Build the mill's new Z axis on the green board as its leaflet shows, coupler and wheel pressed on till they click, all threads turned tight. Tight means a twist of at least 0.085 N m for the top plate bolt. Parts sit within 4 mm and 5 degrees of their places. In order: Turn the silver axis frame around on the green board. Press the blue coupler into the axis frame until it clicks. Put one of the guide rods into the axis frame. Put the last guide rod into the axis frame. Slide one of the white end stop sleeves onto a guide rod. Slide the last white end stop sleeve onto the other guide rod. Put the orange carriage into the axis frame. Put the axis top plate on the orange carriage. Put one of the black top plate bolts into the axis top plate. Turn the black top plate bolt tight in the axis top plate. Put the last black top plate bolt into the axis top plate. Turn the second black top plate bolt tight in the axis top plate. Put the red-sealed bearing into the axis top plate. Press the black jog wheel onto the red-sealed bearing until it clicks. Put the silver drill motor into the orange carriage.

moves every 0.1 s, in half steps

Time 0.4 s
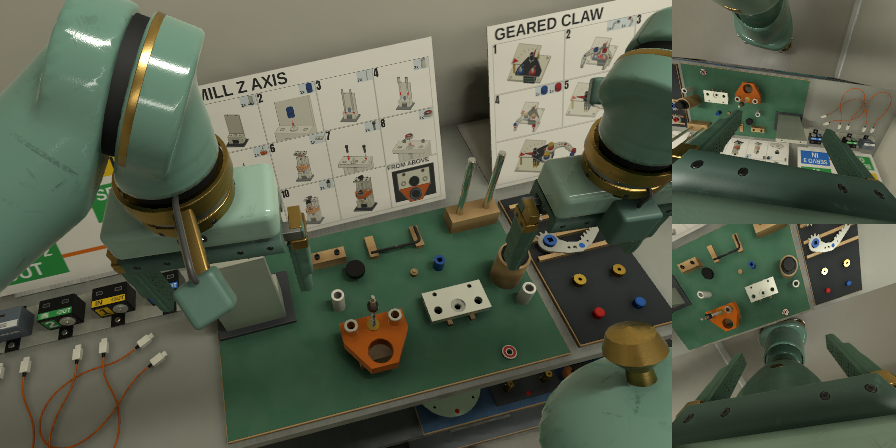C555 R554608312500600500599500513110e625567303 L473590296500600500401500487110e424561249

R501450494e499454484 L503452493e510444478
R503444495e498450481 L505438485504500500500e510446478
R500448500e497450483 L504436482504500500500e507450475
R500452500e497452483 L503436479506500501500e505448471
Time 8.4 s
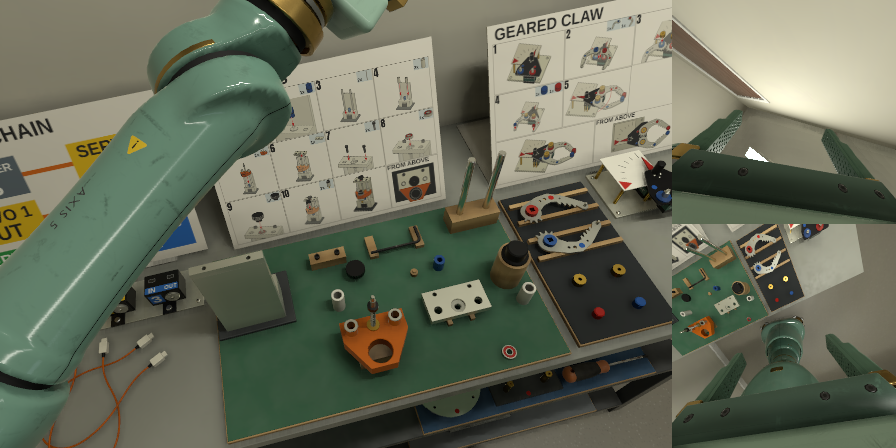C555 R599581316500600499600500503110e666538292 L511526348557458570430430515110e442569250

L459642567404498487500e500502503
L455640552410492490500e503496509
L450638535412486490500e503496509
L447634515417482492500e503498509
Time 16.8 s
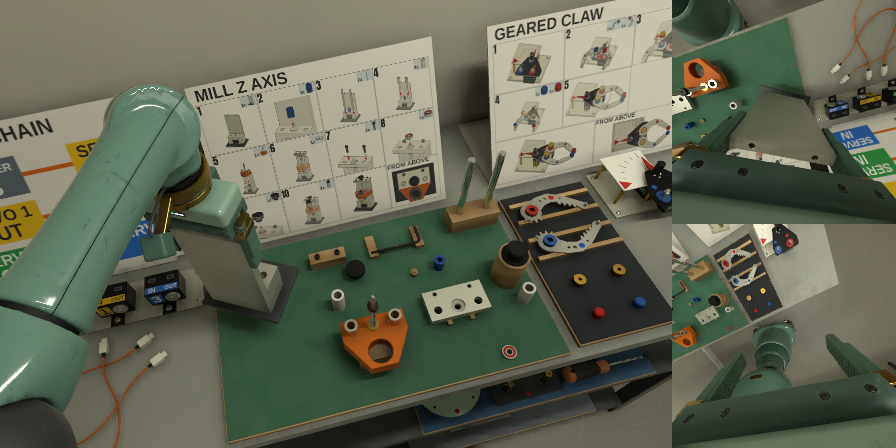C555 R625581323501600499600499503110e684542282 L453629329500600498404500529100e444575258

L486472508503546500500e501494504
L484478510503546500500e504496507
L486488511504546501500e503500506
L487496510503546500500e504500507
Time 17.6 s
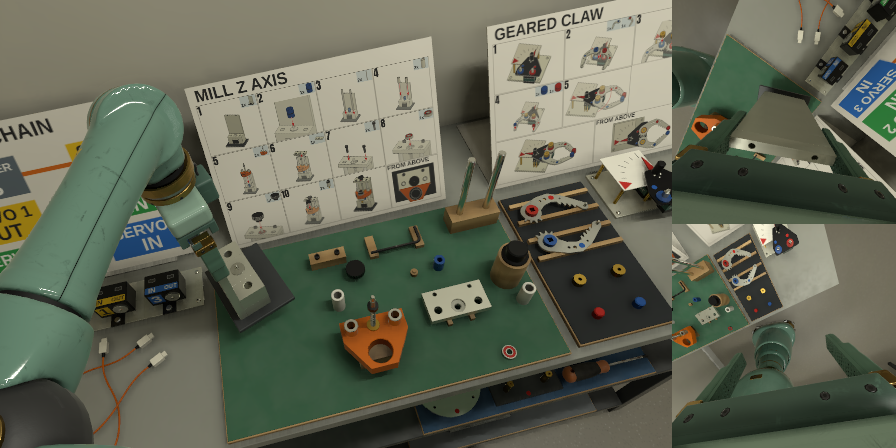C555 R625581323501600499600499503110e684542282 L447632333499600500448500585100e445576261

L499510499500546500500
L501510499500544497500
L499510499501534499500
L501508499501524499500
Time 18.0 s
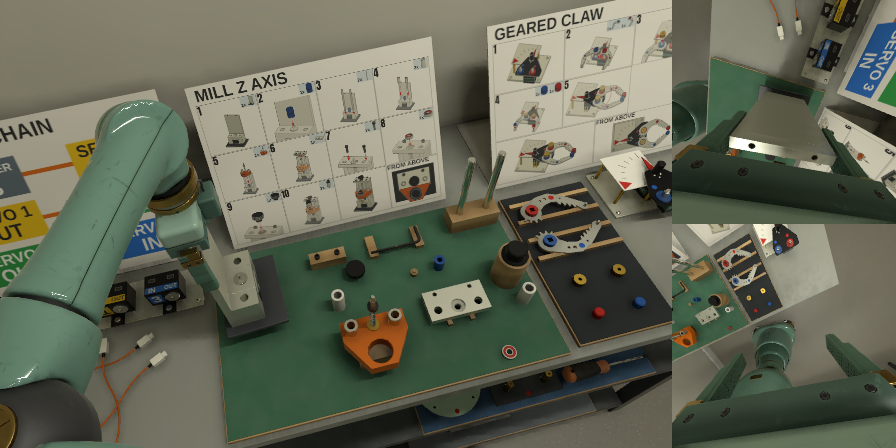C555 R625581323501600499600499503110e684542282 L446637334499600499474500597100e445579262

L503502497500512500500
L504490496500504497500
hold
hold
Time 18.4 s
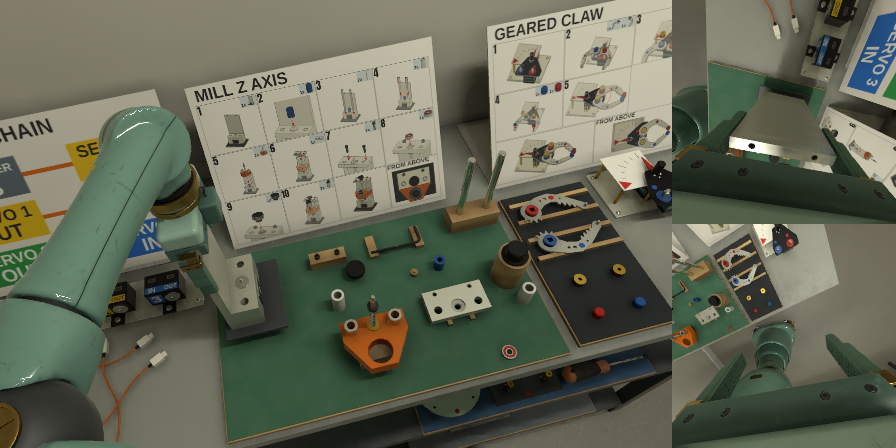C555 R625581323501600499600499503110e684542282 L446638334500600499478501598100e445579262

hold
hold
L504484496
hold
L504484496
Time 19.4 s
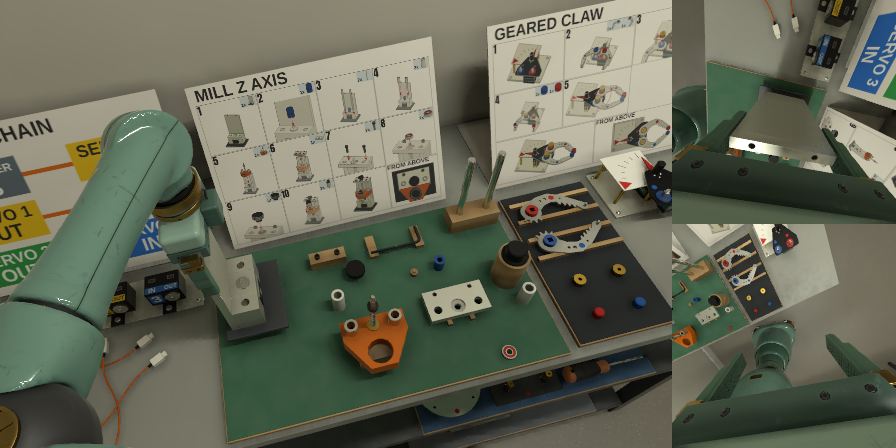C555 R625581323501600499600499503110e684542282 L446640334499600500478500597100e445580261

L503514497
L501508499
L503500497
L503494497
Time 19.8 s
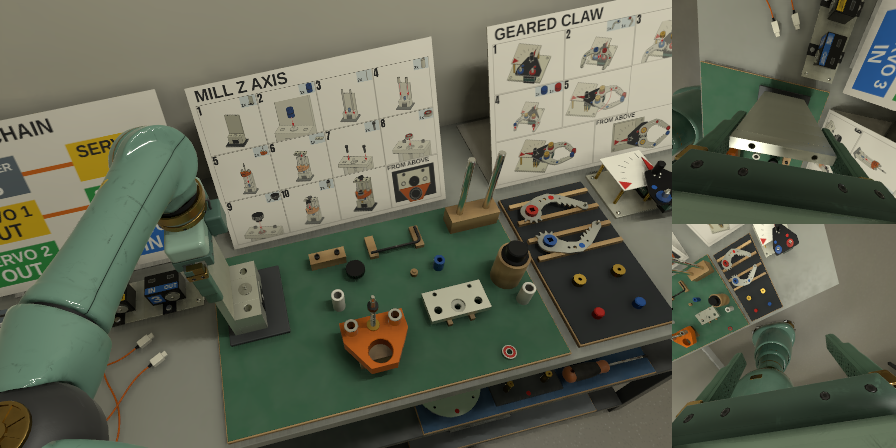C555 R625581323501600499600499503110e684542282 L446644334500600500478500597100e445581262

L504494496
hold
hold
L504506496500500500510
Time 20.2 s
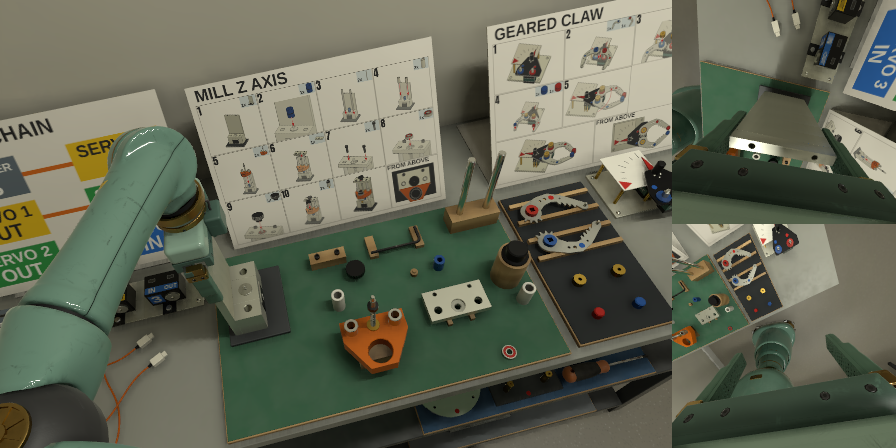C555 R625581323501600499600499503110e684542282 L446644334500600500478500597100e445582262

hold
hold
hold
L499496499
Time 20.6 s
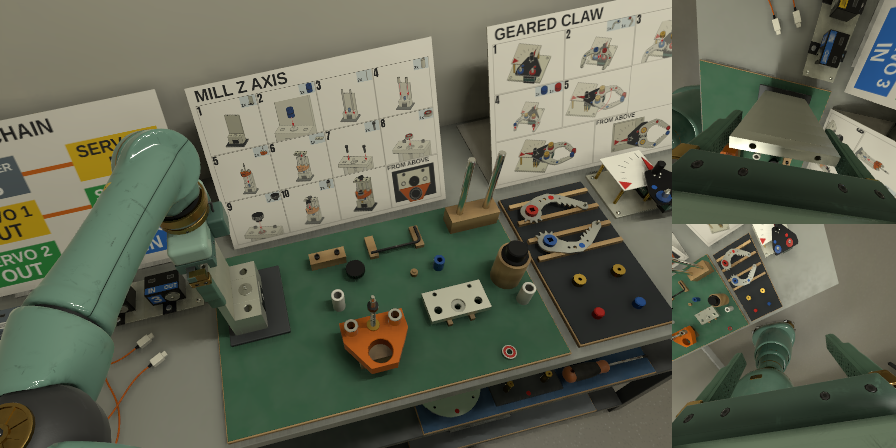C555 R625581322500600499600500503110e684542282 L446645333500600500478500597110e445582262

L499482499
R501498499 L501460499
L501438499
L503428500e501472504
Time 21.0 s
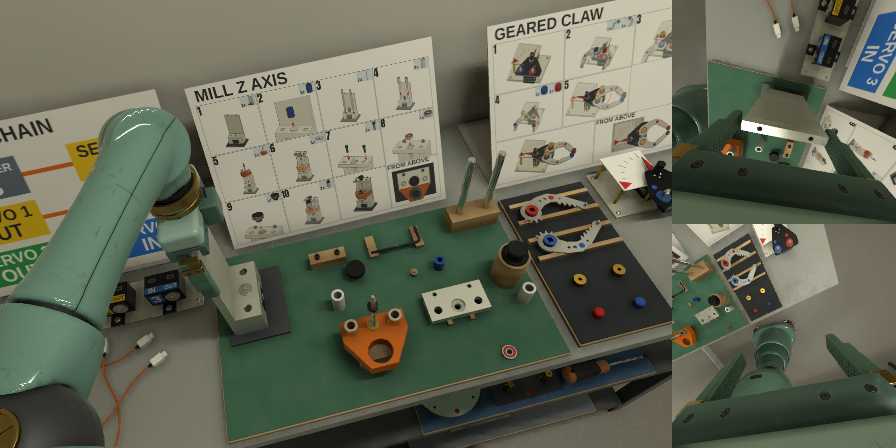C555 R625581322500600499600500503110e684542282 L446636334500600500478500597110e445580261

L508432500499502501500
L525450503499508504460
L549474508498516507460
L573494512497528511460
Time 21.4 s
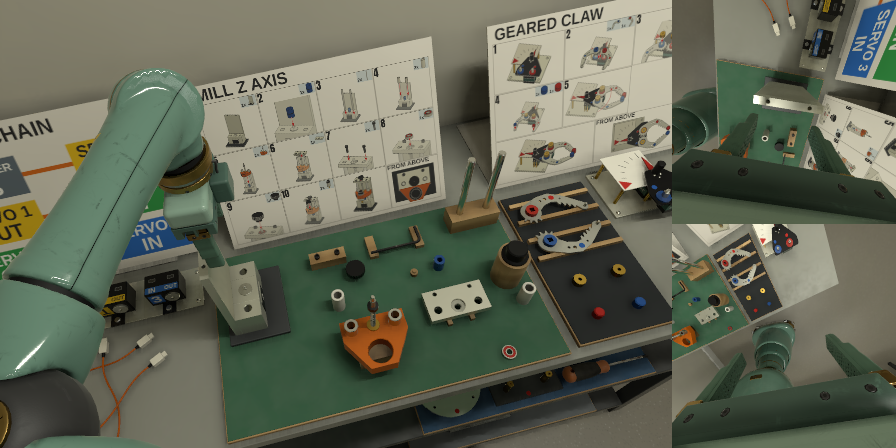C555 R625581322501600499600500503110e684542282 L454627335496600499486500599070e446576263

L589510517498542516461
L597522520500552520500
L599530518501554521500
L597534520504554521500
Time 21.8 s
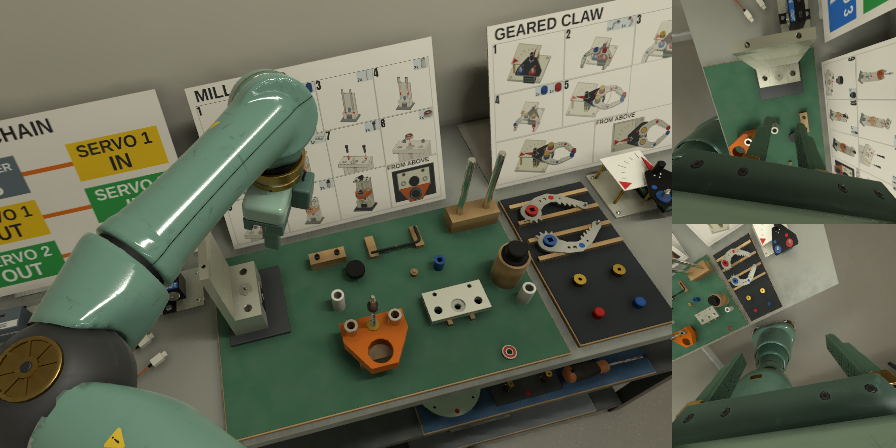C555 R625581322501600499600500503110e684542282 L474632339482598503522501598031e450576271

L597536520507554518500
L596536521510554519500e533510549
L596538521510554519500e536510549
L596542521511554517500e537518547
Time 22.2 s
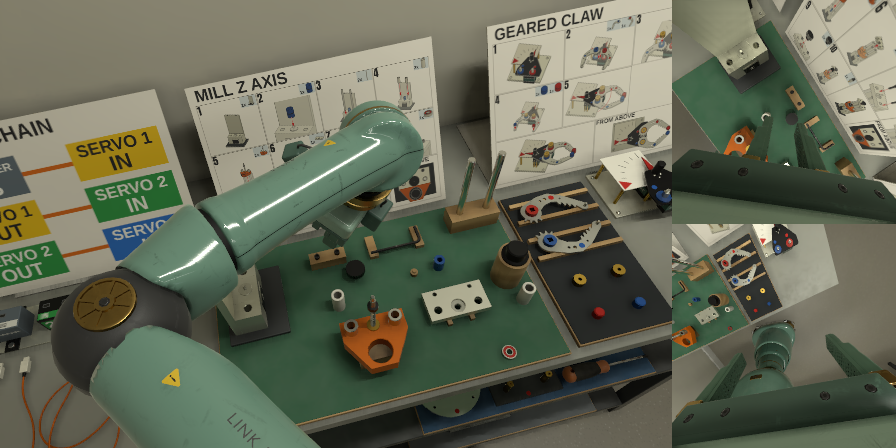C555 R625581322501600499600500503110e684542282 L494641343473594518558501582031e457578282

L594544523514554514500e536526543
L594546523517554514500
L594550523518554513500
L593552524520554512500
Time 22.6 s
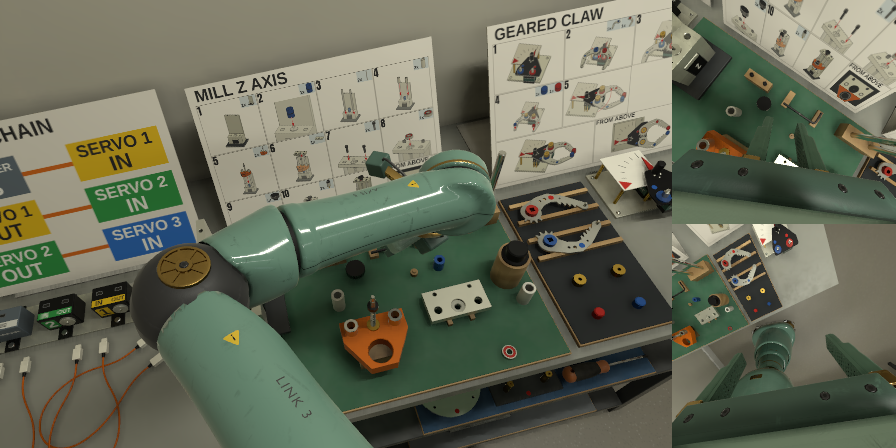C555 R625581322500600499600500503110e683542282 L514651348475588539585501553031e466584291

L594556523520554509500
L586558520520548506500
L572560517515536504500
L549552511510522502500
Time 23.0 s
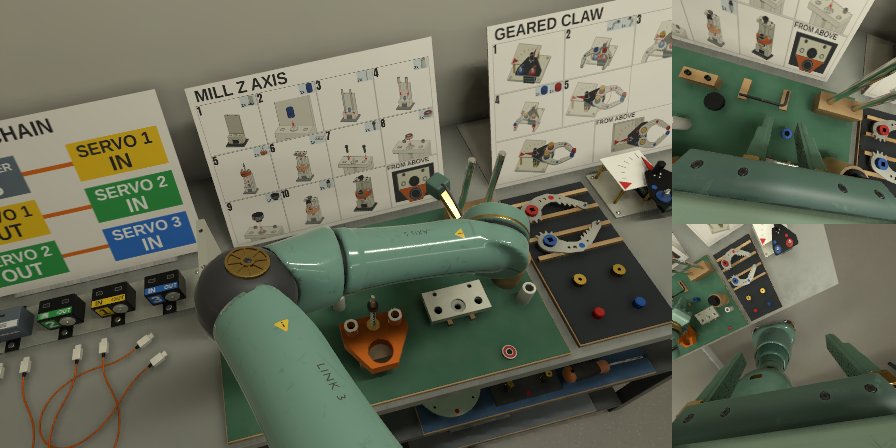C555 R625581322500600499600500503110e683542282 L531663352485582555597501525031e474594296

L528540506506512500500
L508524503
L500510500
hold
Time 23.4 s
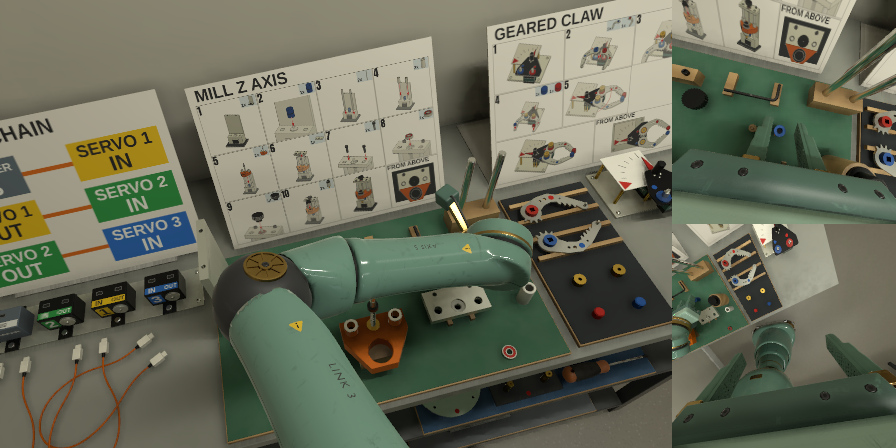C555 R625581322500600499600500503110e683542282 L533668352487581557598500522031e477599297

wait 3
L499500501
L496500504
hold
hold
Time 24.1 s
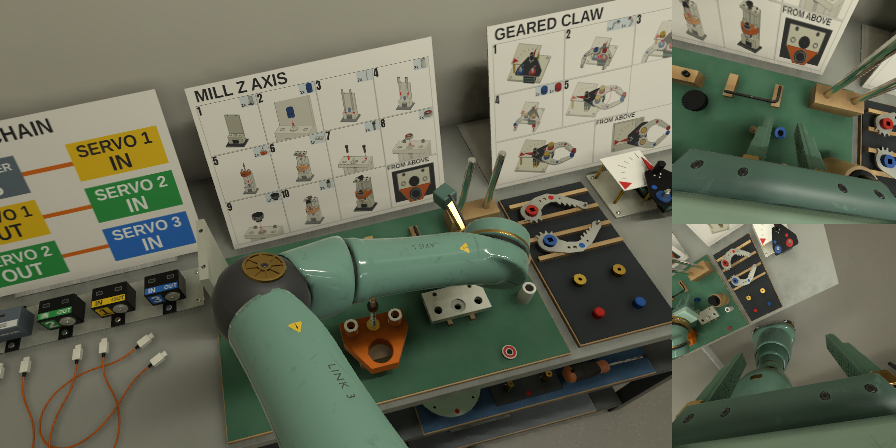C555 R625581322500600499600500503110e684542282 L533668353487581557598500522031e477599297

hold
L500506497
L499516496
L500532494
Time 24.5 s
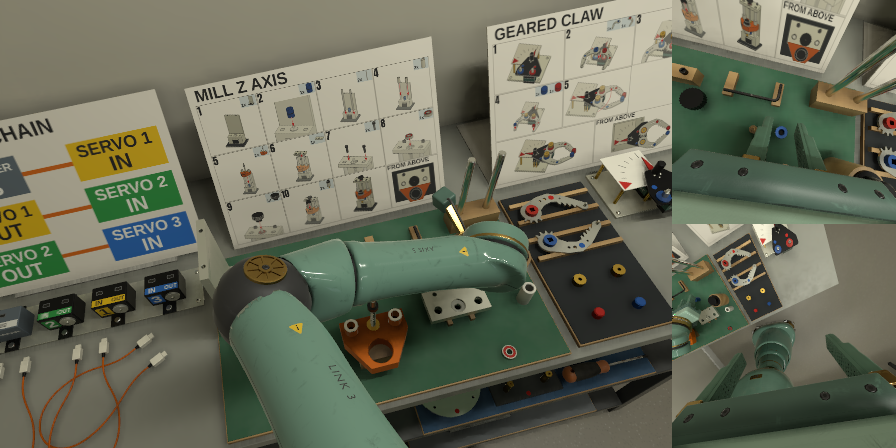C555 R625581322500600499600500503110e684542282 L532670353487581557598500522031e477600297

L501542496
L501538499
L500530500
L499520499
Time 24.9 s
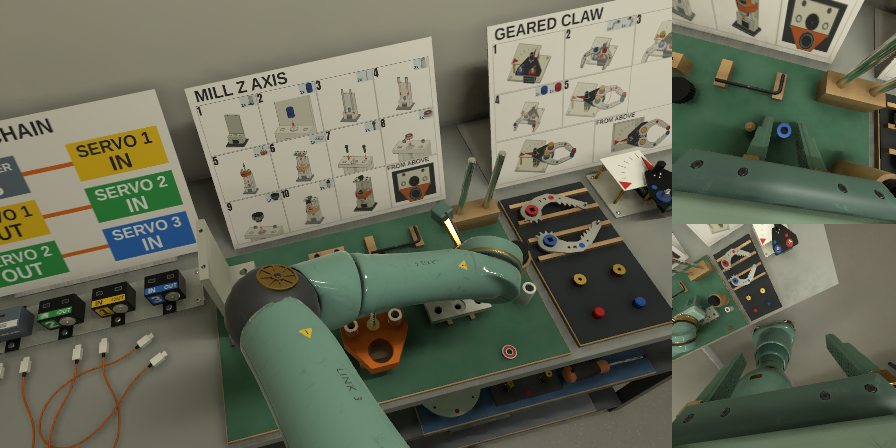C555 R625581322500600499600500503110e684542282 L533678353487581557598500522031e478604296

L500516497
hold
hold
L500498500
L500498500501500499469
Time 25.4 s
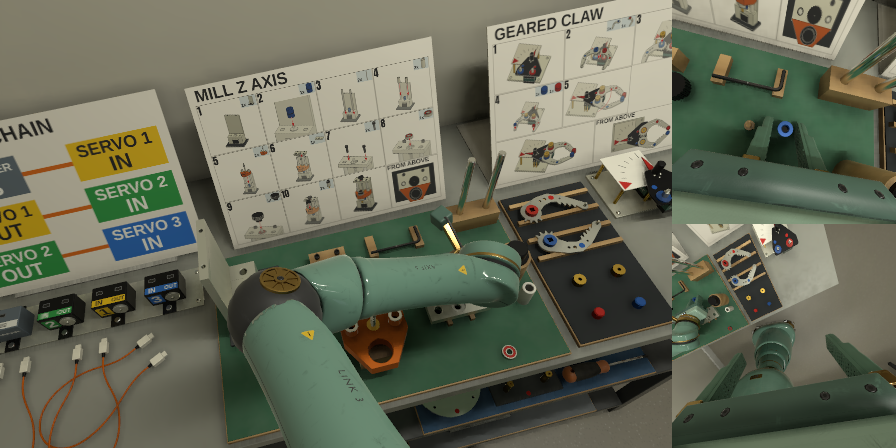C555 R625581322500600499600500503110e684542282 L533679352487581557598500522031e479605296

hold
hold
hold
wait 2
L500488500
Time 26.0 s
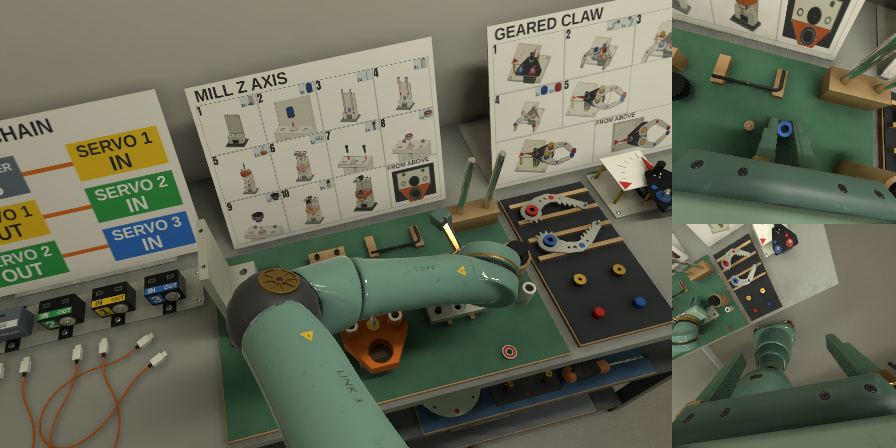C555 R625581322500600499600500503110e684542282 L533679352487581557598499522017e478605296

L496472499
L480454497500492500500
L461442491499480501500e477462494
L441442488499466501500e476462493
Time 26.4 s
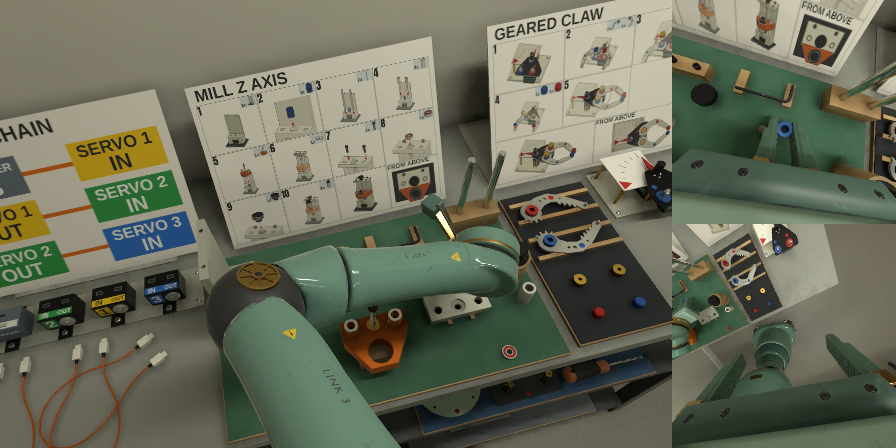C555 R625581322500600499600500503110e684542282 L527669351482581556595499531017e475600295

L428448486500456500500e473466490
L420456483500450500500
L415458485499448501500
L414462480499448501500
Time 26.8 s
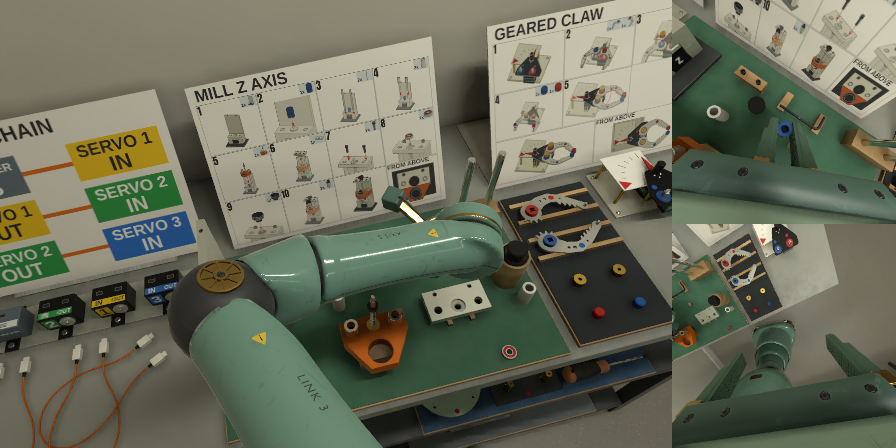C555 R625581323500600499600500503110e684542282 L511660348465581547579499561017e469594293

L414466480499448501500
L413468479499448501500
L413472479499448501500
L413474479499448501500
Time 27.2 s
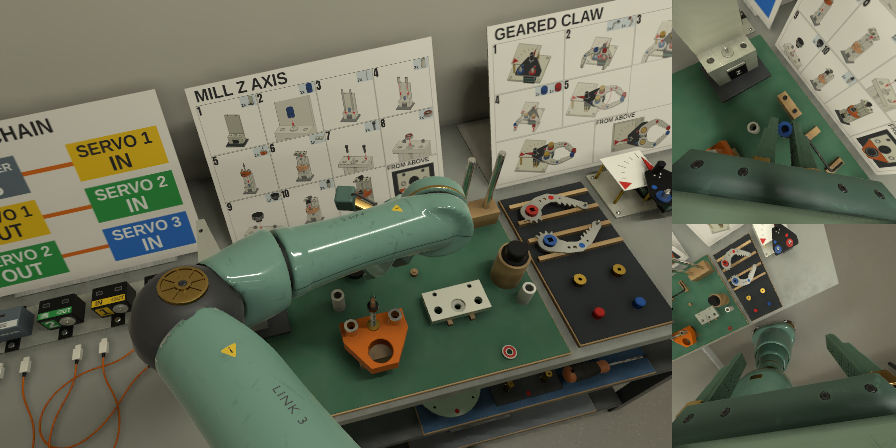C555 R625581322500600499600500503110e684542282 L493654344450581530552500586017e464589289

L413474479499448501500
L414478477499448501500
L414480477500448500500
L414484477500450500500
